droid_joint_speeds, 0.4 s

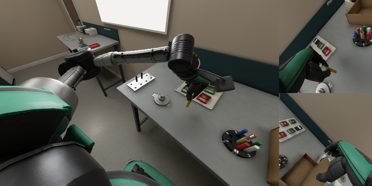R joints 124 77 -67 106 -89 103 -151, 419 -356 1252, 0 0 -100, 100 -1 0, 70, tips 15 4 125, 21 89 126, 4 89 125, -12 90 122, -27 88 109. L joints 89 43 -75 126 62 -77 50, 436 21 1001, 0 1 -100, -85 52 0, 0, tips 15 -36 124, 16 -58 126, 7 -45 63, -10 -42 56, -22 -42 51. Torso joints 241. Base. Head 33 40. Camera 126 46 1294, 55 42 -72, 54 -84 -7

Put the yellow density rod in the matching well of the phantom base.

[0.01, 0.00, 0.00, 0.00, 0.00, 0.01, 0.00, 0.27, 0.000, 0.000, 0.000, 0.000, 0.000, 0.000, 0.000, 0.000, 0.000, 0.000, 0.000, 0.000, 0.000, 0.000, 0.000, 0.12, -0.84, -0.16, -0.37, -0.21, -0.23, 0.46, 1.00, 0.000, 0.000, 0.000, 0.000, 0.000, 0.000, 0.000, 0.000, 0.000, 0.000, 0.000, 0.000, 0.000, 0.000, 0.000, -0.002, 0.000, 0.000, 0.000, 0.00, 0.00]
